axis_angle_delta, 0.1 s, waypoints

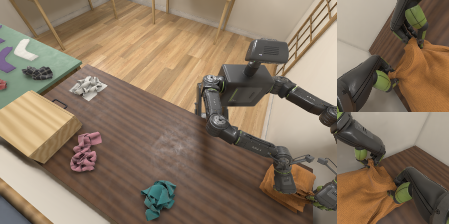R 605 88 91, -5 41 -91, 100 -1 -6, 0, tips 16 33 123, 21 48 125, 4 45 124, -12 47 122, -28 49 109. L 663 188 93, 6 11 -99, -63 77 5, 0, tips 17 -31 123, 22 -47 125, 4 -44 124, -13 -47 122, -28 -49 109. Base. Camera 696 -532 886, -56 6 -83, 4 100 5

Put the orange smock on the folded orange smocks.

right position: 0.7 -0.5 -1.1; rotation: 0.33 -0.47 -0.82 0.1; thumb: 0.4 3.8 -2.0; index: -0.4 -2.4 -1.3; middle: 0.2 -0.9 -0.5; ring: 0.0 0.0 0.0; little: 0.0 0.0 0.0
left position: 0.7 -0.4 -1.1; rotation: -0.10 -0.99 0.12 0.6; thumb: 0.3 -3.8 -1.9; index: -0.4 2.2 -1.3; middle: 0.1 0.9 -0.5; ring: 0.0 -0.1 0.0; little: 0.0 0.0 0.0
base: 0.0 0.0 0.0
